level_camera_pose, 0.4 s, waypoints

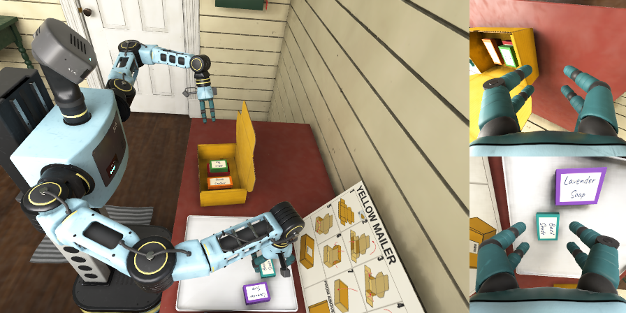R 160 751 341, -1 100 0, -99 -1 -16, 63, tips 18 -40 131, 19 40 131, -19 40 131, -19 -40 131. L -59 673 925, 19 91 -38, -8 40 91, 46, tips 18 31 131, 19 -31 131, -19 -31 131, -19 31 131. Base. Camera 1594, 5 69 72, 100 -8 0
R540688335499600500401499484063t500500500i500500500m500500500r500500500 L485668481519591462492540591046t500500500i500500500m500500500r500500500 B500500500

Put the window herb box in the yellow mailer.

R540698335500600500401500484047t500507500i500492500m500492500r500508500 Lt500499500
